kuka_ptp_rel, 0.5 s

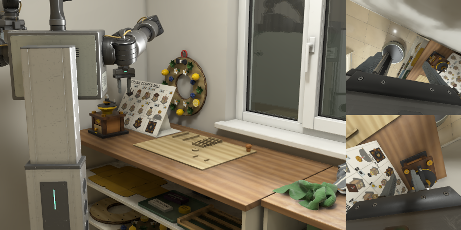R joints 105 20 -116 82 -72 17 124, 598 -203 255, 0 0 -100, -46 89 0, 40. L joints 155 38 -127 117 -78 47 -151, 410 307 518, -1 0 -100, 79 -61 -1, 110. Torso joints 829. Base. Camera -1752 -444 666, 97 -1 -23, -1 -100 -1

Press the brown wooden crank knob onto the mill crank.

R: PTP_REL {A1 1.62, A2 19.34, A3 -2.96, A4 16.63, A5 1.14, A6 -6.83, A7 10.56}
R: GRIP(45.6)
L: PTP_REL {A1 0.07, A2 -0.13, A3 0.06, A4 -0.05, A5 -0.04, A6 0.14, A7 0.03}
